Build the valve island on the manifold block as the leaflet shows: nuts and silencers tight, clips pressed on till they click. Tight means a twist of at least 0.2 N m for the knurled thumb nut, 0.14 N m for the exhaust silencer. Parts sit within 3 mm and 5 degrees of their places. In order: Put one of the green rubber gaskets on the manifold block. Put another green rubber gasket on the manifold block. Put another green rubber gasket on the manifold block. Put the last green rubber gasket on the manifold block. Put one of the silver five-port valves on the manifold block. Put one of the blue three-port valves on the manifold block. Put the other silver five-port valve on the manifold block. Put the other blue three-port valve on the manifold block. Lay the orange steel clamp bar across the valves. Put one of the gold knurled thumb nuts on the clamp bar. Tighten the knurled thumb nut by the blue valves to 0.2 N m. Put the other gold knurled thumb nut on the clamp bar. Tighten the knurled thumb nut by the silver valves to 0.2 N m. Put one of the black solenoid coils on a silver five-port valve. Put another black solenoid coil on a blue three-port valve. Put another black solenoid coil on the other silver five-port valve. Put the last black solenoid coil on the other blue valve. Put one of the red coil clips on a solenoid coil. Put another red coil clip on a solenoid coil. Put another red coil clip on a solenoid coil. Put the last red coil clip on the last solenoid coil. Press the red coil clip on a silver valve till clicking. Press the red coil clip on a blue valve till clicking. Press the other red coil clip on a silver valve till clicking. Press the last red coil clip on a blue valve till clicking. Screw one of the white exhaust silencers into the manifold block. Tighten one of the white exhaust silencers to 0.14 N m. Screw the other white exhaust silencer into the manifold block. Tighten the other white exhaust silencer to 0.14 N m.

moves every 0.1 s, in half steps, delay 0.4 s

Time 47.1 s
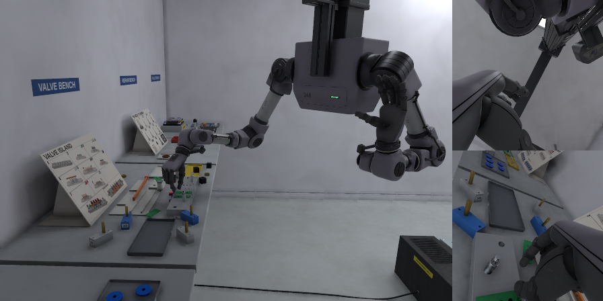C514 R449616558501600492438495422010t515529624i522564626m505543574r489540566l473537559e531575624 L597516467429438468443578474096t515512623i526395624m505394625r484394622l460398603e679568525

R488496482499536503500
R488496482499536503500
R489496483499536503500
R487496484499538503500
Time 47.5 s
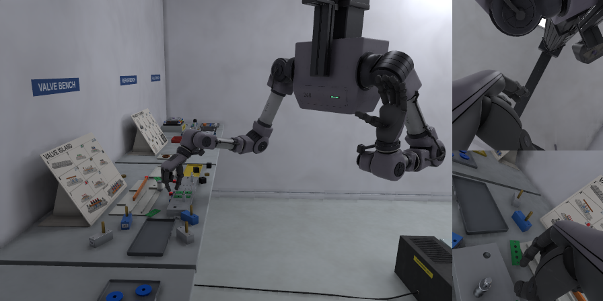C514 R446615555497600491419493442010t515529624i522564626m505543574r489540566l473537559e536579615 L597516467429438468443578474096t515512623i526395624m505394625r484394622l460398603e679568525

R486498483501536502500
R488496482501536502500
R488496482499536503500
R487496484499536503500
